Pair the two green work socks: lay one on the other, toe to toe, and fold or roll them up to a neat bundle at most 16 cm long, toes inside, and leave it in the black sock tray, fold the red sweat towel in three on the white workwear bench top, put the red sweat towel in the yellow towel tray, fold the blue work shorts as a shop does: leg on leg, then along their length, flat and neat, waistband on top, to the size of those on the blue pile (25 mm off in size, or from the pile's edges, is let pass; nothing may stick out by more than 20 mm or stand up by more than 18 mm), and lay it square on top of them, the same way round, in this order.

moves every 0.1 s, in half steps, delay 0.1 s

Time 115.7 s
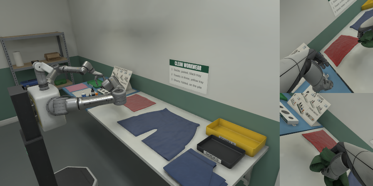C522 R432679652500600499563500577018t516536634i525570635m506570635r489566632e454625553 L387651705500600500408500460048t513481634i525417636m507417636r489417631e275608709

B501493500
B501492500
Ri499500500 B501491500
Rr500499499 B501491500
B501490500
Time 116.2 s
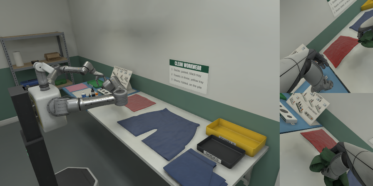C522 R435679649500600499563500577019t516536634i525571636m506570635r489566632e456625550 L390651702500600500408500460048t513481634i525417636m507417636r489417631e278608706

B501490500
B501489500
B501489499
B501489500
B501490500
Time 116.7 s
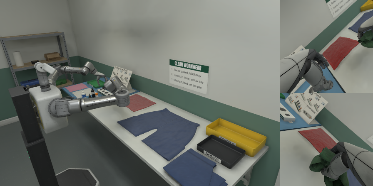C522 R439679645500600500563500577019t516536634i524571636m506570635r489566631e460625546 L394651698500600500408500460048t513481634i525417636m507417636r489417631e282608702

B501491500
B501492499
B500493500
B500494500
B500496500
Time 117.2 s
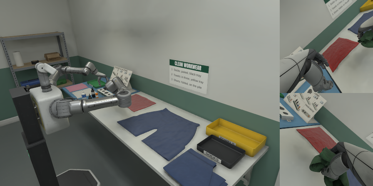C522 R442679642500600500563500577019t516536634i524571636m506570635r489566631e463625543 L397651695500600500408500460048t513481634i525417636m507417636r489417631e285608699

B501497500
hold
hold
B500498500
B500496500
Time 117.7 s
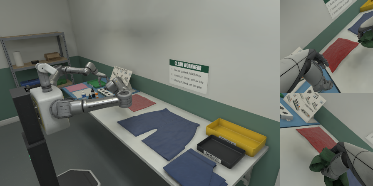C522 R443679642500600499563500577019t516536634i524571636m506570635r489566631e464625542 L398651695500600500408500460048t513481634i525417636m507417636r489417631e286608699

B500494500
B501493500
B501492500
B501491500
B501491500
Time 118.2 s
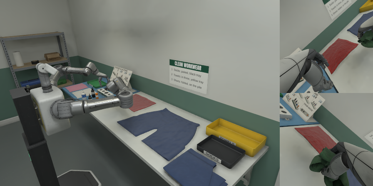C522 R446679639500600499563500577019t516536634i524571636m506570635r489566631e466625539 L400651692500600500408500461048t513481634i525417636m507417636r489417631e288608696

B501490500
B501489499
B501489499
B501489500
B501490500
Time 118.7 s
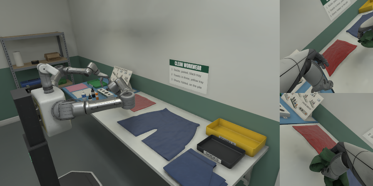C522 R449679635500600500564500577019t516536634i524571636m506570635r489566631e470625535 L404651688500600500408500461048t513481634i525417636m507417636r489417631e292608692

B501491500
B501492500
B500492500
B500494500
B500495500
